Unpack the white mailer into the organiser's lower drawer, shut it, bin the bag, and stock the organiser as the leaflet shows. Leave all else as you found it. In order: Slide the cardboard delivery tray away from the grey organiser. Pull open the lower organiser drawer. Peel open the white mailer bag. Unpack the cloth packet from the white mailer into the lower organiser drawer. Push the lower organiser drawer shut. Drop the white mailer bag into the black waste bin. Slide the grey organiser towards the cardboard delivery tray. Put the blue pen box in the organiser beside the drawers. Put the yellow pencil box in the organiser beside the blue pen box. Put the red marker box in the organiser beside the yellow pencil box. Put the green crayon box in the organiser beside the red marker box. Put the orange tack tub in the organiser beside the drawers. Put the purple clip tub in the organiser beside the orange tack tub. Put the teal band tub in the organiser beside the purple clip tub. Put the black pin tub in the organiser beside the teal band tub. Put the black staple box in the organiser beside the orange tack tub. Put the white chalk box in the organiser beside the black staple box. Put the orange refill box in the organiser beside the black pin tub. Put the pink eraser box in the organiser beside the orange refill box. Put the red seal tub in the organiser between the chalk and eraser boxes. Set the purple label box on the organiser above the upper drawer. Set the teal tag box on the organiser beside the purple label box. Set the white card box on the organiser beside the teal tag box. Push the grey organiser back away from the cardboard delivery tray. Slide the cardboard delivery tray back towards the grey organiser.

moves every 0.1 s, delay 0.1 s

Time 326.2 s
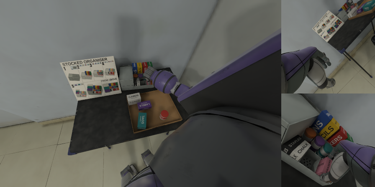C555 R515647388516598507490495599030t515515625i515576625m506545563r490543556e559587305 L382632200482596520503521402040t515481624i524426625m506425625r490460566e458583150 E465555

Rt500499500i500501500
Rt500498500i500501500
Rt500498500i500501500
Rt500497500i500502500
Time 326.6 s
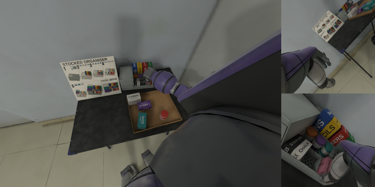C555 R515648388516598507490495599033t515513625i515579625m506545563r490543556e558587305 L382632200482596520503521402040t515481624i524426625m506425625r490460566e458583150 E465555

Rt500497500i500503500
Rt500497500
R500500500
Rt500499500m500499502r500499502
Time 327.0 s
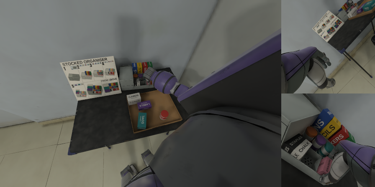C555 R515648388516598507490495599037t515510625i515581625m506545563r490543556e559587304 L382632200482596520503521402040t515481624i524426625m506425625r490460566e458583150 E465555

R500493499t500501500m500499506r500499505
R500483499t500499500i500502500m500498507r500499505
R502479494500499500500t500497500i500505500m500499507r500499505
R504482486499497501500i500504500m500500505r500499505
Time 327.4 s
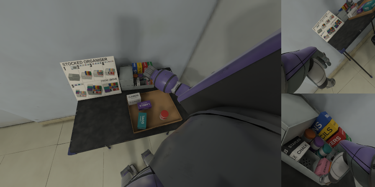C555 R515643387516598507490495599038t515509625i515584625m506543570r490542561e561586304 L382632200482596520503521402040t515481624i524426625m506425625r490460566e458583150 E465555

R509489473498494502500m500501504r500499504
R513496460498492502500r500499503e542492481
R516499452498490502500
R517500450498489503500
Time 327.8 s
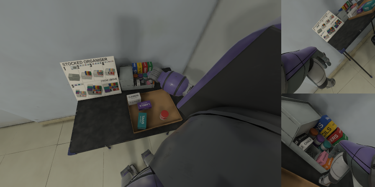C555 R520640371513599506479497598042t515507625i515586625m506544574r490540565e578583297 L382632200482596520503521402040t515481624i524426625m506425625r490460566e458583149 E465555

R517500450497489503500
R517501448497489503500
R516500450497490503500
R517500449497490503500
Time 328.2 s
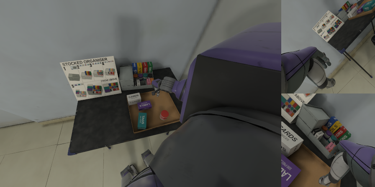C555 R528639349507600505463498593043t515507625i515586625m506544574r490540566e596573285 L382632200482596520503521402040t515481624i524426625m506425625r490460566e458583150 E465555

R517500451497489503500
R516500451497489502500e527469476
R517500451498490502500e523470474
R517501451498490503500
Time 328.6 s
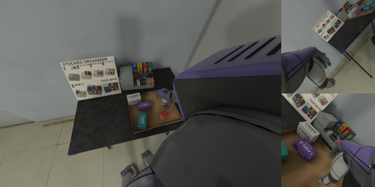C555 R534639330503600503451499587043t515507625i515586625m506544574r490540566e605563278 L382632200482596520503521402040t515481624i524426625m506425625r490460566e458583150 E465555

R514501458498492502500
R511501468498494501500
R506500482499496501500
hold
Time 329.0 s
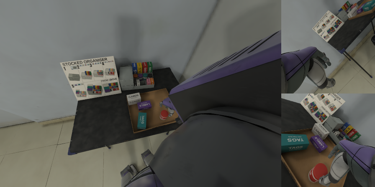C555 R539639314500600501441499581043t515507625i515586625m506544574r490540566e612553266 L382632200482596520503521402040t515481624i524426625m506425625r490460566e458583150 E465555

hold
R501511500499500499500
R501521499498500499500
R501523500
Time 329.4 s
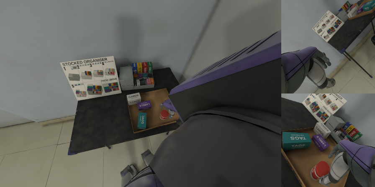C555 R539642314501600500441500580043t515507625i515586625m506544574r490540566e611554266 L382632200482596520503521402040t515481624i524426625m506425625r490460566e458583150 E465555

R500519500
R500511500
hold
hold
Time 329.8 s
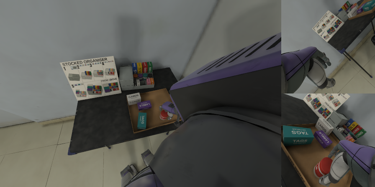C555 R539649314501600499441501580043t515507625i515586625m506544574r490540566e609559265 L382632200482596520503521402040t515481624i524426625m506425625r490460566e458583150 E465555

R500500500i500497500
Rt500503500i500495500
hold
Ri500495500
Rt500502500i500495500
Rt500502500i500495500
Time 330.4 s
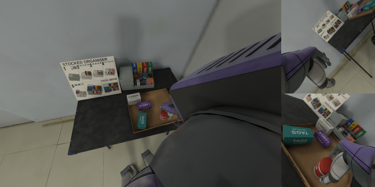C555 R539649314501600499441501580038t515509625i515581625m506544574r490540566e609559265 L382632200482596520503521402040t515481624i524426625m506425625r490460566e458583150 E465555

Rt500503500i500495500
Rt500503500i500495500
Rt500504500i500495500
Rt500500499i500498500
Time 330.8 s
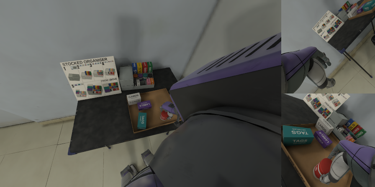C555 R539649314501600499441501580032t515512625i515575626m506544574r490540566e609559265 L382632200482596520503521402040t515481624i524426625m506425625r490460566e458583150 E465555

Rt500505499i500495499m500500499r500500499
Rt500509499i501492498m500500497r500500497
hold
Rt500511500i501491499m500500497r500500497
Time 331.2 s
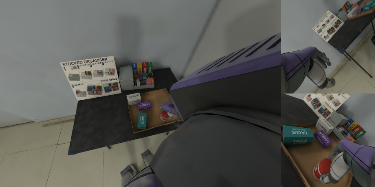C555 R539649314501600499441501580031t515512624i515573625m507544572r490540564e609559265 L382632200482596520503521402040t515481624i524426625m506425625r490460566e458583150 E465555

Rm500500497r500500497
Rt501510499m500500497
Rm500500497r500500497
R499499502
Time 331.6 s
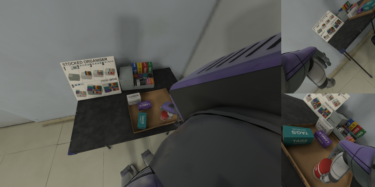C555 R539649314501600499441501580030t515513625i515574626m507544568r490540560e609559265 L382632200482596520503521402040t515481624i524426625m506425625r490460566e458583150 E465555

R494495513t500509499i501490498m500500497r500501497
R487489526
R482485537500501500500e494497541
R479482543m500501498r500501499
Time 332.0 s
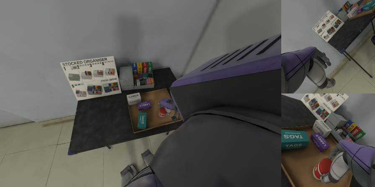C555 R534645324500600499441501581030t515513624i515573625m507544565r490541557e607559276 L382632200482596520503521402040t515481624i524426625m506425625r490460566e458583150 E465555

R478481546501503500500
R477482547501505501500
R477484547502507501500m500501499r500501499
R477485548503509501500
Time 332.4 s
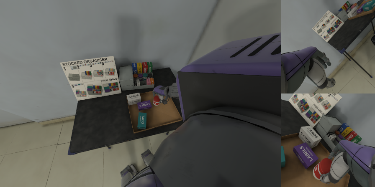C555 R525638344500600501447499585031t515513624i515573625m507545564r490542556e600562291 L382632200482596520503521402040t515481624i524426625m506425625r490460566e458583150 E465555

R476486547503511501500
R476487547504513501500
R476488548505515502500
R476489548505516502500
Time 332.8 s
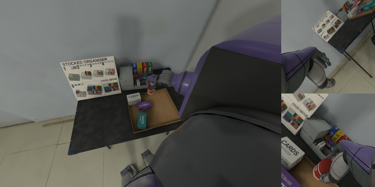C555 R515633362499600505461495592031t515513624i515573625m507546563r490543556e591571296 L382632200482596520503521402040t515481624i524426625m506425625r490460566e458583150 E465555

R477491547505516501500
R478494545505516501500
R482500535504513501500
R488504523503509501500
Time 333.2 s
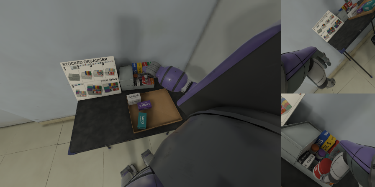C555 R506630381499599511484489598031t515513624i515573625m507546563r490543556e571582303 L382632200482596520503521402040t515481624i524426625m506425625r490460566e458583150 E465555

R495504511
R499502504
hold
hold
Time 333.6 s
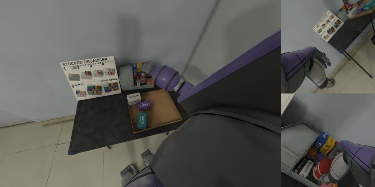C555 R503631386499599513489487599031t515513624i515573625m507546563r490543556e563585305 L382632200482596520503521402040t515481624i524426625m506425625r490460566e458583150 E465555

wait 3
R501499500
hold
R501500500
hold
